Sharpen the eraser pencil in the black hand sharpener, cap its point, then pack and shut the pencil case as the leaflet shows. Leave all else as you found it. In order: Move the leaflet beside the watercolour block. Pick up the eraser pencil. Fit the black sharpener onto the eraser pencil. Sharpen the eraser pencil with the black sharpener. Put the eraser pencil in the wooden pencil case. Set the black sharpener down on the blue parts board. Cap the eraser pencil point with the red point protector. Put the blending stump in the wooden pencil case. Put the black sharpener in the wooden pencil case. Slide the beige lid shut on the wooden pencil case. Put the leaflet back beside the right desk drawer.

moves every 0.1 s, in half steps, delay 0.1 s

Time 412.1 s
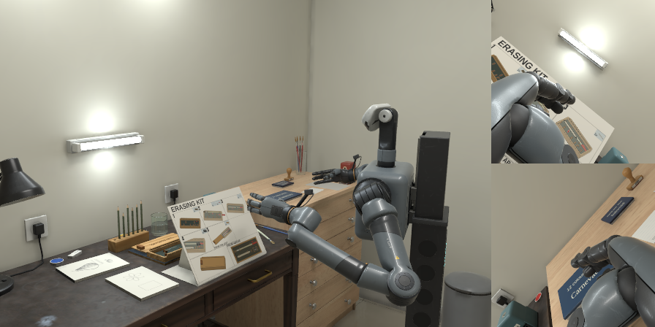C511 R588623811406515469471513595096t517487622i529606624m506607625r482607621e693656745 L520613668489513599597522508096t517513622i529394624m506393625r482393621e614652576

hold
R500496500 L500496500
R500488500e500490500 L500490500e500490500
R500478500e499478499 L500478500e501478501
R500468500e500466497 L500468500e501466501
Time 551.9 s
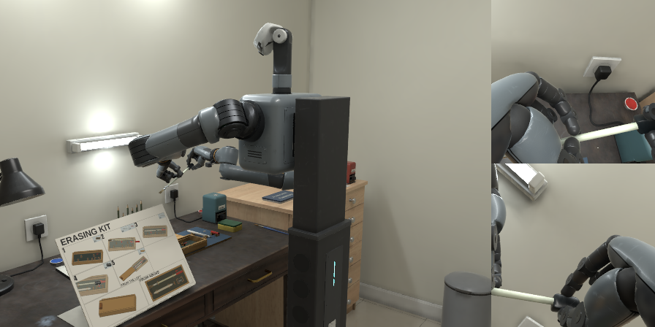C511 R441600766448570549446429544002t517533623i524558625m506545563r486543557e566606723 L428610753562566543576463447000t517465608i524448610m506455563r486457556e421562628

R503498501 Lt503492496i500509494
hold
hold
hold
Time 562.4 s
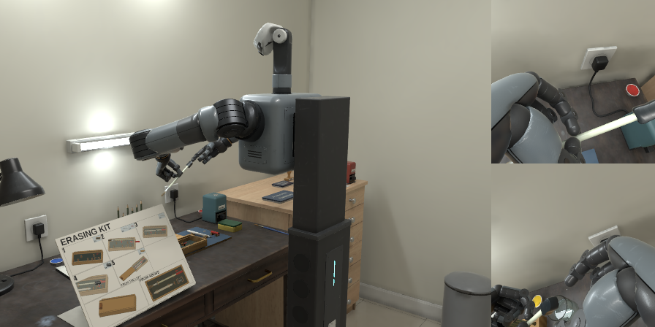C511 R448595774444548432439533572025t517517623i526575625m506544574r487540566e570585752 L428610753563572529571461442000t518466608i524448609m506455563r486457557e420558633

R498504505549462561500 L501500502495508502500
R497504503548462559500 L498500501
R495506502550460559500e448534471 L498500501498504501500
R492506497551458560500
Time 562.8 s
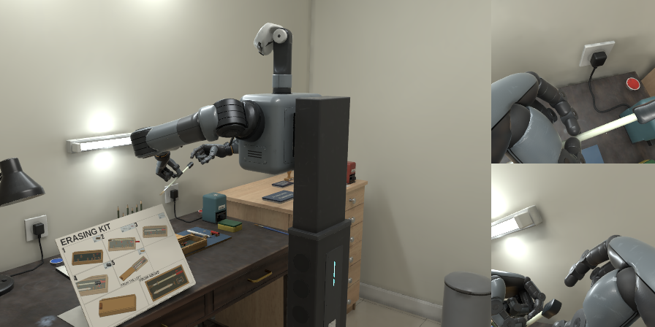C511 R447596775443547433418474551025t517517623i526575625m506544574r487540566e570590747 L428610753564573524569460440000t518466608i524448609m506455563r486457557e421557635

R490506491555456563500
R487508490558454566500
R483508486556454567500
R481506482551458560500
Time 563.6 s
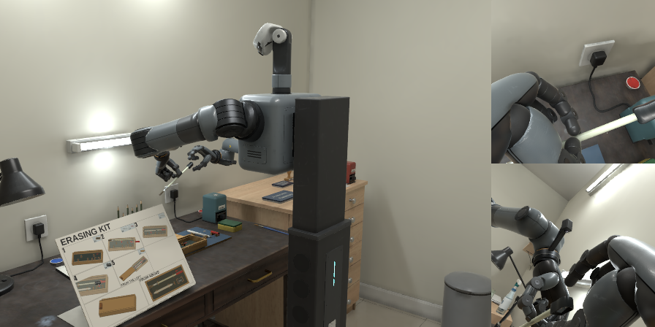C511 R441598770443546433461412473025t517517623i526575625m506544574r487540566e536585748 L428611753564574523568460439000t518466608i524448609m506455563r486457557e421557636

R497504493t500509499i499491498m500500498r500500498
R498502496t500502500i500498500m500500501r500500501
Rt500499500i500502501m500500501r500500501
hold
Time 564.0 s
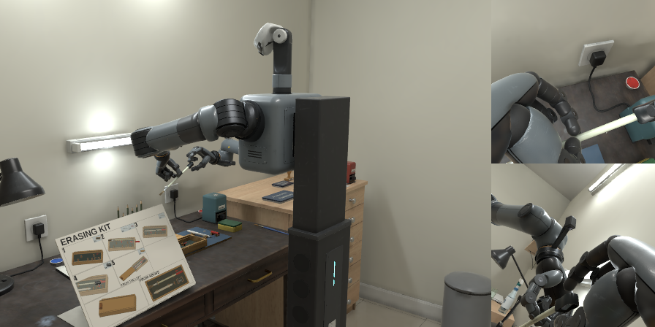C511 R441599769443547433461412472017t517523623i526569624m506544574r487540566e535585748 L428610753564574523568460439000t518466608i524448609m506455563r486457557e421557636

hold
R500498500t500502500i500497500
R498496501t500505500i499495500
Ri499494500
Rt500504500i499494500
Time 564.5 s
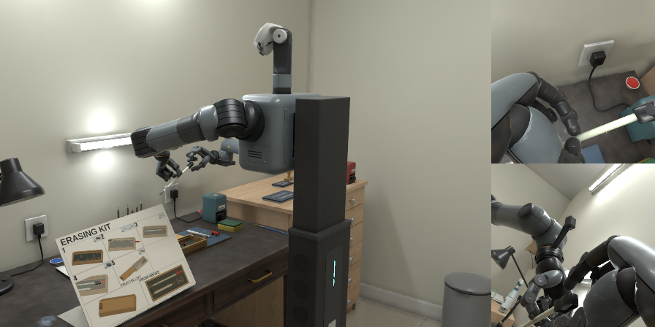C511 R440599769443547433461412472016t517523623i525569625m506544575r487540567e535585748 L428610753564574523568460439000t518466608i524448609m506455563r486457557e421557636

Rt500503500i499494500
Rt500503500i499494500
Rt500503500i499494500 Lt500494497i500505497
Rt500504500i499494499
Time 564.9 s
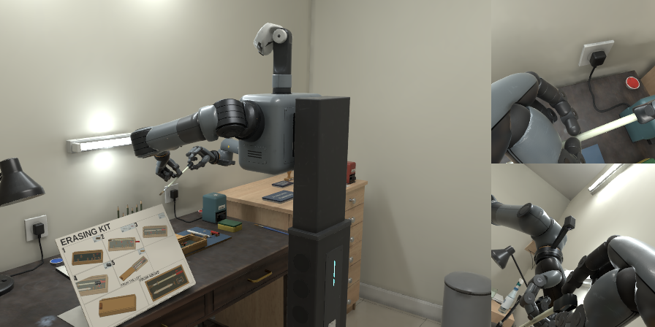C511 R440599769443547433461412472008t517527623i525561625m506544575r487540567e535585748 L428610753564574523568460439000t518466608i524448609m506455563r486457557e421557636

Rt500504500i499494499
Rt500504500i500494500
Rt500504500
Rt500505500i500501500
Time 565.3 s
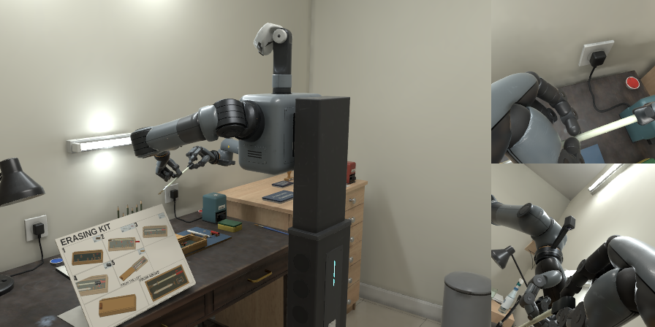C511 R440599769443547433461412472001t517532624i524555625m506544575r487540567e535585748 L428610753564574523568460439000t517465608i524448610m506455563r486457557e421557636

Rt501505498i500494497m500500499
Rt501510497i499487495m500500497r500500497
Rt502514495i499482492
Rm500500497r500500497
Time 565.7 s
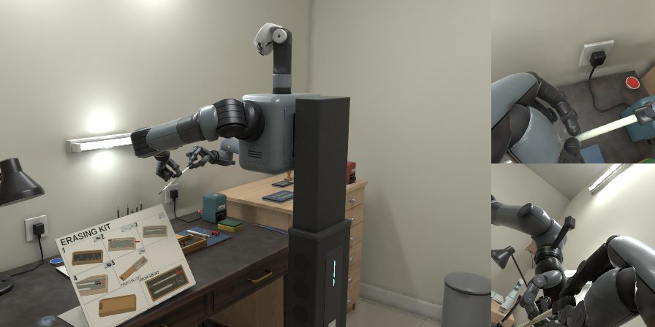C511 R440599769443547433461412472000t516534623i524553625m506544574r487540566e535585748 L428610753564574523568460439000t517465608i524448610m506455563r486457557e421557636

Rt503515495m500500497r500500497
Rm500500497r500500497
Rm500500497r500500497
hold
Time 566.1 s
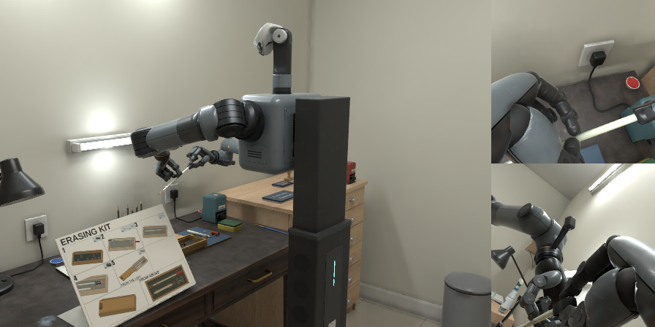C511 R440599769443547433461412472000t515535623i524552624m506544570r487540562e535585748 L428610753564574523568460439000t517465608i524448610m506455563r486457557e421557636

R499500498m500500497r500501497
R498504495
R495508494495506494500t504514496m500500497r500501498
R497510497475522468500 Lt501494497i499506496
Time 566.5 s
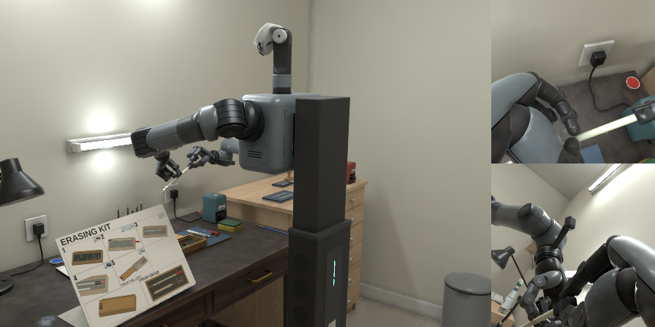C511 R440599768443547433461412472000t515535623i524552624m506544566r487541558e535585748 L428611753564574523568460439000t517465608i524448610m506455563r486457557e421557636

R502508499452540441500m500501498r500501499 Lt502493497i499507495
R506506499440548430500 Lt502492496i499509494
R506502499439550431500 Lt503491496i499510492
R504500498446546437500 Lt503490496i499512492
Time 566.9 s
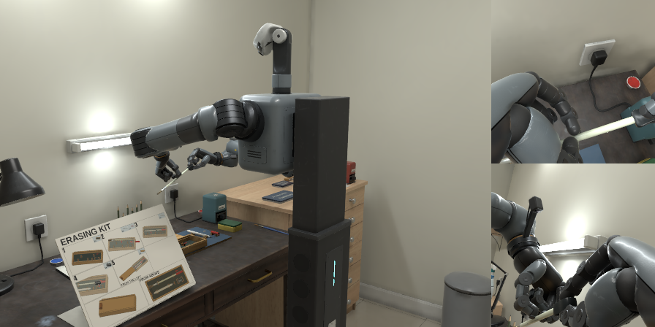C511 R440601768444548432428431510000t515534623i524552624m506545564r487542557e549595741 L428611753564573523568459439000t516464607i524448610m506455563r486457557e421557636

R501502497451542443500 Lt503489495i499513490
R500502496454540446500
R500500496454538446500e530492508
R500500496454538446500t506514495
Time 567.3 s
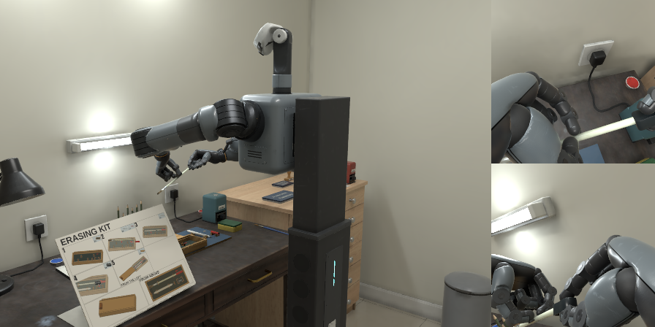C511 R440601768444547432418480554000t515534623i524552624m506545564r486542557e565595742 L428610753564573523568460439000t516464607i524448610m506455563r486457557e421557636

R502500495449542440500
R499500494444546433500
R499500494440548428500
R499500494439548427500
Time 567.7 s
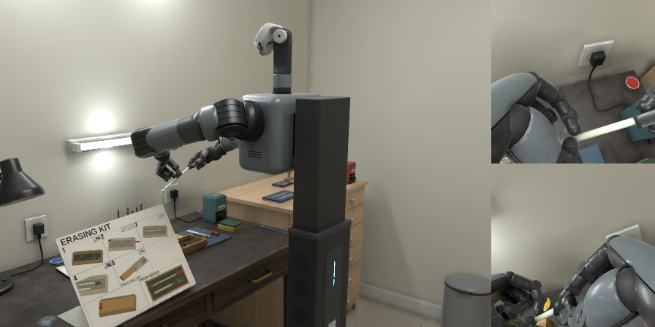C511 R441601767443546432444538573000t516535623i524552624m506545564r486542557e563593745 L428610753564574523568460439000t516464607i524448610m506455563r486457557e421557636

R498498495439548427500
R498498495439548427500
R499498494439546427500
R499500494441544428500e426440531
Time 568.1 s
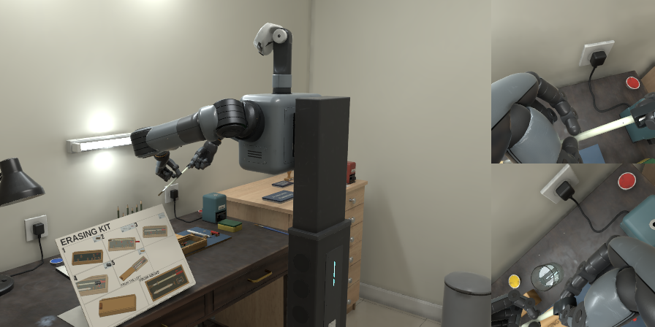C511 R441601767442546433504584554000t516534623i524552624m506545564r486542557e548587750 L428610753564574523568460439000t516464607i524448610m506455563r486457557e421557636

R499498494460530450500e457446530
R501498497485512481500
R501498497496502495500 Lt504490496
hold
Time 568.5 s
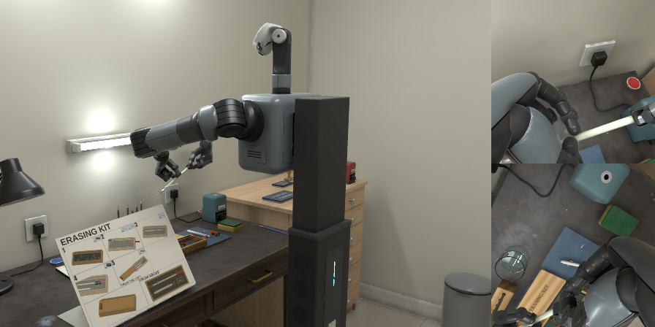C511 R441601767443547433544587523000t516534623i524552624m506545564r486542557e539578755 L427610753564573523568460439000t516464607i524448610m506455563r486457557e420556636

hold
R497500497501498502500
R499500498502496505500t504512497i499487495e512496508
R500500500505494506500t502505499i500494498e515496509
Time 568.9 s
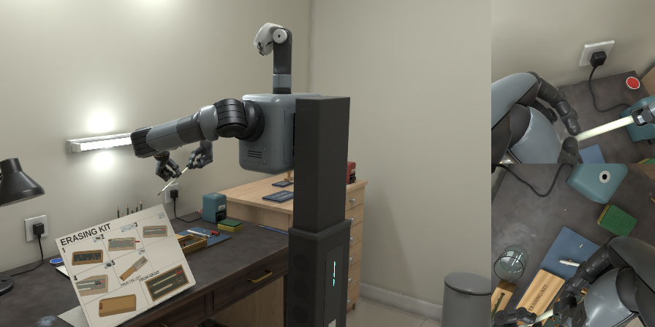C511 R442601767443547433544587524000t516534623i524552624m506545564r486542557e538578755 L428610753564574523568460439000t516464607i524448610m506455563r486457557e421557636

R502500499505494506500t500499500i500500499
R500498500505496506500i500501500
R500498500t500499500i500502500
R501498502502498504500t500498500i500502500 Lt504490496
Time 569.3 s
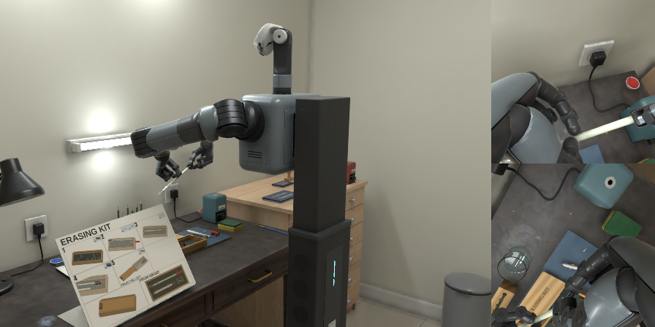C511 R442601767443547433539588528000t516533623i524554625m506545564r486542557e541578756 L428610753564573523568460439000t516464607i524448610m506455563r486457557e420557636

R502498504502498504500t500495500i500505500m500500501 Lt504494498i499510493r500500499
R503498503504498505500t501488500i502514500m500499505r500499505 Lt504496499i500508494
R503498503505496506500t501484500i502518500m500498507r500498506
R501498502519484522500t500488500i501515500m500499507r500498507
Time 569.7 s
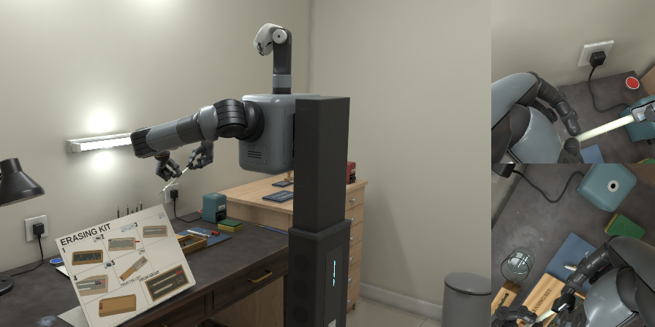C511 R442601768443547433536588531009t516527623i525560625m506544565r487542558e542578756 L428610753564573523568460439000t517465608i524449610m506455563r486457556e421557636

R498496501536472541500t500496500m500500506r500499505
R501498502548462558500
R501498502557454569500r500500502
R502500504562450575500m500500501
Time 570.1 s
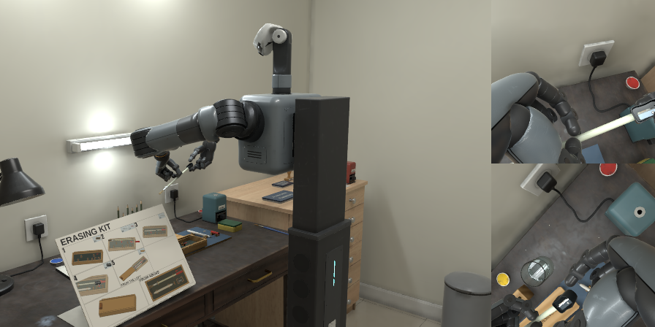C511 R442600768443547432503583555026t517517623i526575625m506543574r487540566e552582755 L428610753564573523568460439000t518466608i524449610m506455563r486457556e421557636

R502500504565450576500e576530468
R500500504560454572500 Lt502494497i500506495
R499500503554456568500e543512483
R499502503550460563500
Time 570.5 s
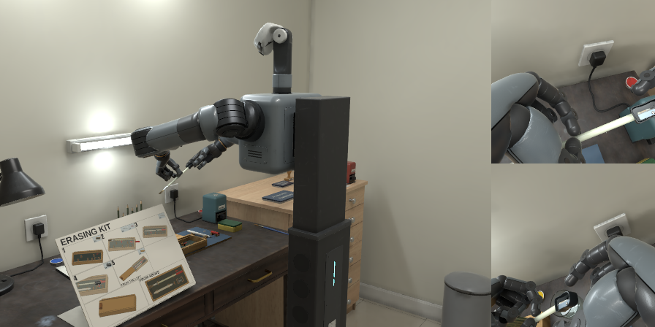C511 R442600768444548432442536573025t517517623i526575625m506543574r487540567e567589749 L428610753564574523568460439000t518466608i524449609m506455563r486457556e421556636

R498500505548464558500
R498500505543466553500
R499500503543466551500
R499500503546464554500e432536460
